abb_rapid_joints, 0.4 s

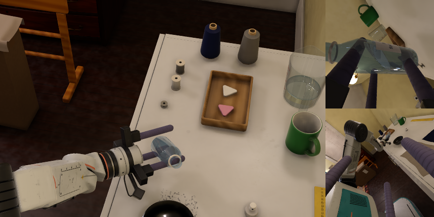R joints 130 84 81 138 142 39 -52, 407 -79 371, 23 96 -19, 97 -20 13, 116. L joints 122 0 -44 114 -14 69 -100, 620 671 93, 77 62 -15, -38 25 -89, 76. Torso joints 649. Camera 736 -52 1068, -13 65 -75, 98 20 1
T_ROB_R: MoveAbsJ [130.5,84.2,80.8,138.0,141.6,39.2,-52.0], vmax, fine, tool0;
T_ROB_R: g_MoveTo 116.0;
T_ROB_L: MoveAbsJ [122.4,0.2,-43.9,113.8,-14.4,69.3,-100.1], vmax, fine, tool0;
T_ROB_L: g_MoveTo 76.2;
Set_torso [649.3];

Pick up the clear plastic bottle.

T_ROB_L: MoveAbsJ [120.2,-8.4,-46.3,119.9,-19.0,72.6,-107.6], vmax, fine, tool0;
T_ROB_L: g_MoveTo 68.4;
